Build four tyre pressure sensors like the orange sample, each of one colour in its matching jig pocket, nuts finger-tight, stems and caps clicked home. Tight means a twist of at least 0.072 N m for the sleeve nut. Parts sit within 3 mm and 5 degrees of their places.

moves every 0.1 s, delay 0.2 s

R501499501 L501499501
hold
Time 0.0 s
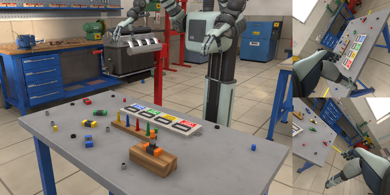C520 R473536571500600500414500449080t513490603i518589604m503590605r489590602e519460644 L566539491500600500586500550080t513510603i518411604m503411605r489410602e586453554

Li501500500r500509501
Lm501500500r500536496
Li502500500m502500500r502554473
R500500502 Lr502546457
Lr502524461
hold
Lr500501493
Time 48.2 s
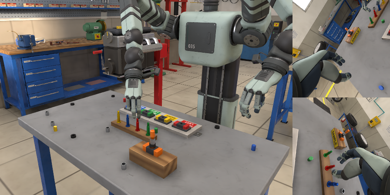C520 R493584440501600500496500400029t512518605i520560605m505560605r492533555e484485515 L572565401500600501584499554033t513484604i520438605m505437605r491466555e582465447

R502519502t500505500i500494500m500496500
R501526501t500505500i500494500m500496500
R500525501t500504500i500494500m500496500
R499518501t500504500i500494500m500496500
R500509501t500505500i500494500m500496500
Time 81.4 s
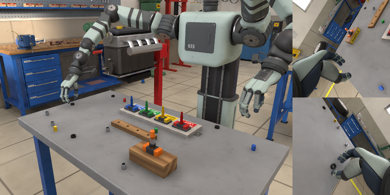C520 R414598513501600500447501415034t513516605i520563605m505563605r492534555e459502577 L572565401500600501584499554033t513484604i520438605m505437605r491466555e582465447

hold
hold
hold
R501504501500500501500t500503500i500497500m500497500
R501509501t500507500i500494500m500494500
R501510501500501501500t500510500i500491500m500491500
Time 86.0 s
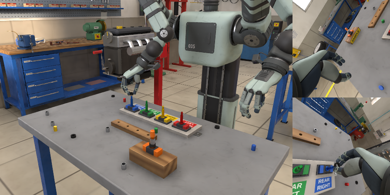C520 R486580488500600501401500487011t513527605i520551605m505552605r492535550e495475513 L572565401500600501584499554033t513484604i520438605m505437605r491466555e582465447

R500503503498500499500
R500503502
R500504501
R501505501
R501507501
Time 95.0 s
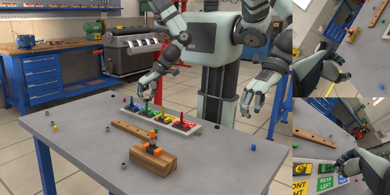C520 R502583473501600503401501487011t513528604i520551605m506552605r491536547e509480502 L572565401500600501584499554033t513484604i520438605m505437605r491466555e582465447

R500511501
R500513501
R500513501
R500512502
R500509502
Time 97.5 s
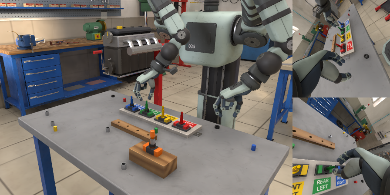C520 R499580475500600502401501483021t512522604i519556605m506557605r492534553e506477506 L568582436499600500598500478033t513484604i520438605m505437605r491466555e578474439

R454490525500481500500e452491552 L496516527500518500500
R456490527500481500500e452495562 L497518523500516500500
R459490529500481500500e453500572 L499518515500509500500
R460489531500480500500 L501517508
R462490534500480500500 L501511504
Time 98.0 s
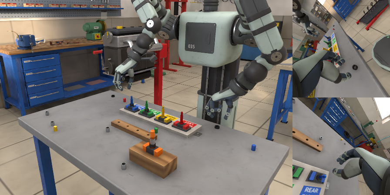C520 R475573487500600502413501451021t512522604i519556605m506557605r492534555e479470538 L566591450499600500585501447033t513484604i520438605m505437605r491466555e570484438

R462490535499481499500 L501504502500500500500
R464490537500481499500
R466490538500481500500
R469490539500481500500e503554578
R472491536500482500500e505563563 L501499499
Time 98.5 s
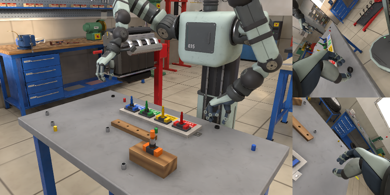C520 R457568502501600501432501427021t512522604i519556605m506557605r492534555e468479577 L566595452499600500584501446033t513484604i520438605m505437605r491466555e570487436

R481496526500486500500e503557539
R490501516500491500500e500545517
R496502508e499525505
hold
hold
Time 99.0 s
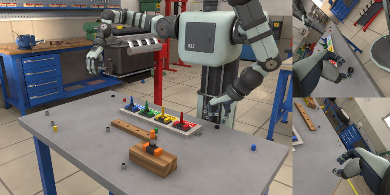C520 R444566517501600500453500411021t512522604i519556605m506557605r492534555e470508604 L566594452500600500584500446033t513484604i520438605m505437605r491466555e570487436

hold
hold
hold
L501500500
R502498501 L502501499
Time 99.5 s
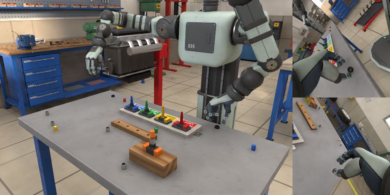C520 R444566518501600501454501411021t512522604i519556605m506557605r492534555e470510605 L566595452499600500584501446033t513484604i520438605m505437605r491466555e570487436

hold
hold
hold
L502506501t500498500i500502500m500501500
L502512502t500495500i500506500m500505500
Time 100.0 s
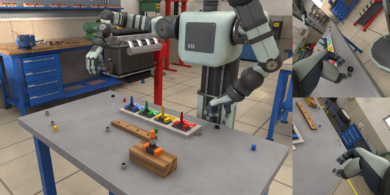C520 R444566518501600500454501411021t512522604i519556605m506557605r492534555e470511605 L566595451499600500584501446033t513484604i520438605m505437605r491466555e570487436

L502514501501500500500t500491500i500509500m500508500e495516495
L501511500t500490500i500506500m500511500e495513497
Lt500496500i500506500m500505500e498507498
Lt500497500i500504500m500505500
L502500501t500501500i500501500m500501500
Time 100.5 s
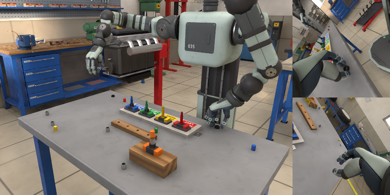C520 R444566518501600501454501411021t512522604i519556605m506557605r492534555e470511605 L567600452500600501584501446016t513475604i520446606m505446605r491466555e569493434

Lt500496499i500502499m500503499r500500499
Lt500494499i500503499m500503499r500500497
L501499500t500496499i500502499m500502499
L500492500t500496499i500502499
L498484499t500496499i499503499m500502499r500500498
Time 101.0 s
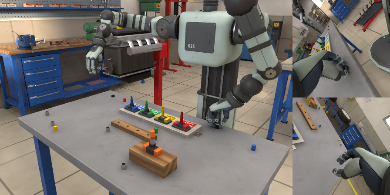C520 R444566518501600500454501411021t512522604i519556605m506557605r492534555e470511605 L567600452500600501584501446012t513474604i520448605m505449605r491466554e569493433

L489477498500497500500t500495499r500500498
L479472497500493500500r500500498
L467471495500489500500t501495499r500499498
L460472494500488500500m500503499
L456474492500487500500t501494498r500499498
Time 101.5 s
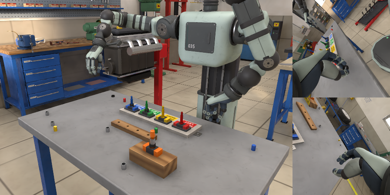C520 R444566518501600501454501411021t512522604i519556605m506557605r492534555e470511605 L560590451500600501588501452011t512473604i520449605m505449605r491466551e567480443

L457475493500487500500e491478534
L458478492500486501500i500504499e502477526
L462483493500487501500e506482518
L475496495500492501500e501495507
L489507498r500499499
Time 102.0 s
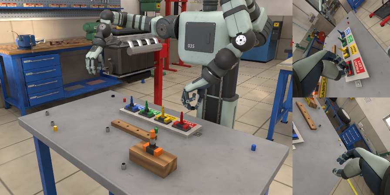C520 R443566518501600501454501411021t512522604i519556605m506557605r492534555e470511605 L538578447500600501596500474011t513473604i520449605m505449605r491465549e564469458

L498509499500499500500t501494498m500503499
hold
Lt501493498
L502500501
hold
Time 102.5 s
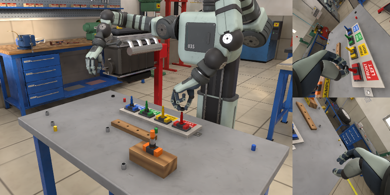C520 R444566518501600501454501411021t512522604i519556605m506557605r492534555e470511605 L532580445500600501598500479011t513473604i520449605m505450605r491464548e563470458

L501502500501500501500
L501503499
L501505499501500501500
L502507500
L502508501
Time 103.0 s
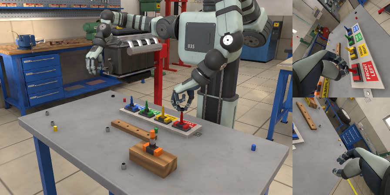C520 R444566518501600500454501411021t512522604i519556605m506557605r492534555e470511605 L532581445499600502598501479011t513473604i520449605m505450605r491464548e563472456

L502508500
L501508500
L501508500
L501511500
L502514500
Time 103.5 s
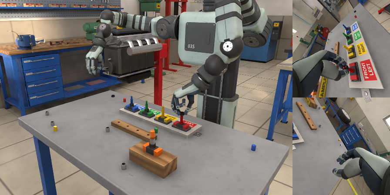C520 R444566518501600500454501411021t512522604i519556605m506557605r492534555e470511605 L532584446499600502598502479011t513473604i520449605m505450605r491464548e562474454

L502514500
L502512501
L501508501
L501505500500500500500
hold
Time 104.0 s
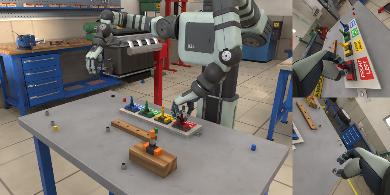C520 R444566518501600501454501411021t512522604i519556605m506557605r492534555e470511605 L533591446499600502598501479011t513473604i520449605m505450605r491464548e560480450

hold
hold
R505505505500498500500t500496500i501504500m500503500 Lt500497499i499502499m500502499
R509512511500496501500t500494500i501506500m500506500 Lt500501500i500501500m500501500
R515523519500493501500e511561511 Li500499500m500499500
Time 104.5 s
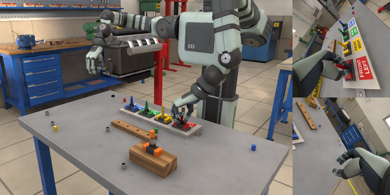C520 R444566518501600501454501411021t512522604i519556605m506557605r492534555e470511605 L532592446499600502598501479011t513473604i520449605m505450605r491464548e560481449

R520532528500490500500e523563516
R523537534500489500500e534552522 Lt500501500i500498500m500498500
R524538534500489500500e538535524 Li500498500m500498500
R522538531500489501500e538520524 L502499500t500503500i500497500m500496500
R519537526500490501500e534514519 L501498500t500502500m500497500
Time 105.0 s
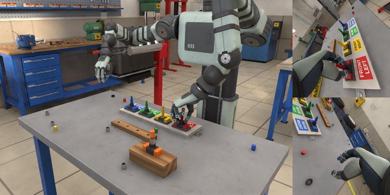C520 R452581531500600500468500405033t512517604i520562605m506562605r492534555e479538612 L532592446499600502598501479014t513475604i520448605m505448605r491464548e560481449

R512532517e523511510 L501492500i500497500m500497500r500501503
R507524508e512509503 L501484499r500502505
R503512502e503504499 L502475497r500502506
L505468496t500501500
L509466493500499500500r500500503
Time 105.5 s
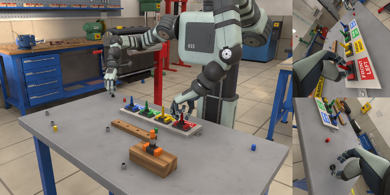C520 R459597540500600500479500402033t512516604i520562605m506563605r492534555e494547621 L532588445499600502598501479020t513477604i520444605m505444605r491465551e561478451

L513468488500497500500r500500502
R501499500 L518471482500492500500t500501501
L522475477500486500500
L526480472500482500500
L530484468500481499500e519490498
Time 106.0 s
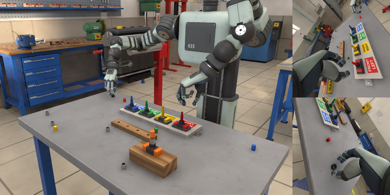C520 R459597541500600500478500402033t512516604i520562605m506563605r492534555e495547621 L538572439499600502599501486021t513478604i520444605m505444605r491466555e569466456

L533487465500481499500e519492496
L534488464500482500500e519494494
L534488464500482500500e520494493
L534488464500482500500e519494495
L534488464500481499500
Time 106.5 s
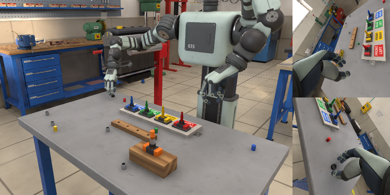C520 R459597540500600500478500402033t512516604i520562605m506563605r492534555e494547621 L555564420499600502597500523022t512478605i520444605m505444605r491466555e583459454

L534490465499481499500
L530496469499483500500
L525505474500487500500
L515513484500492499500
L507515493
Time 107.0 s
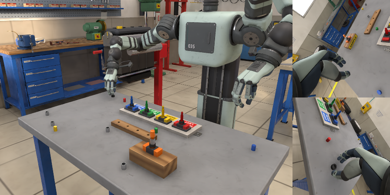C520 R459597541500600500478500402033t512516604i520562605m506563605r492534555e494547621 L570561404499600501587500549022t512478605i520444605m505444605r491466555e590458452

L502510499
hold
hold
L501500501
hold
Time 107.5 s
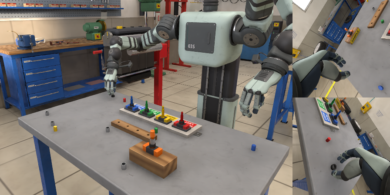C520 R459597540500600500478500402033t512516604i520562605m506563605r492534555e494547621 L572565401500600501584499554022t512478605i520444605m505444605r491466555e591461447

hold
R501499499
R501500499
hold
hold
hold
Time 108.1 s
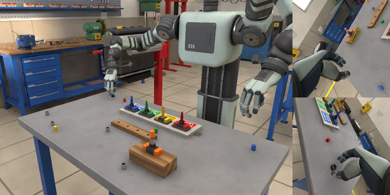C520 R459597540500600500478500402033t512516604i520562605m506563605r492534555e494547621 L572566401500600501584499553022t512478605i520444605m505444605r491466555e591461447

R501503501t500504500i500496500m500497500
R501507502501500500500t500507500i500493500m500493500
R502509502t500510500i500490500m500490500
R501507501t500504500i500494500m500495500
Rt500504500i499495500m500495500
Rt500503500m500496500
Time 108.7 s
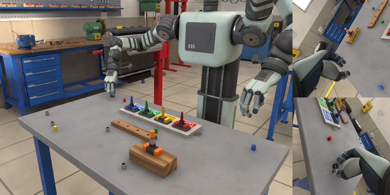C520 R459600540500600501478501402021t512522604i520556606m506557605r492534555e494547621 L572565401500600501584499553022t512478605i520444605m505444605r491466555e591461447

hold
Rt501502499i500498499m500499499
Rt501505498i500496498m499498498r500500499
R501498500t501508497i500495498m499497498r500500497
R502491499t500506498i499496499m500498499
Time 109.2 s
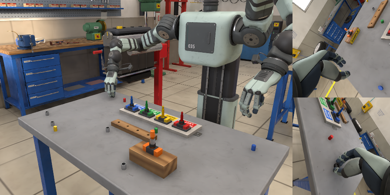C520 R459601541500600501478501402013t512525604i520551605m506551605r492534555e495548621 L572565401500600501585499553022t512478605i520444605m505444605r491466555e591461447

R504484496500498500500t500504499i499497500m500499500
R512480486500493500500r500500498
R521479474500488500500r500500498
R528482463500484500500r500500498e465477483
R530485457500482500500
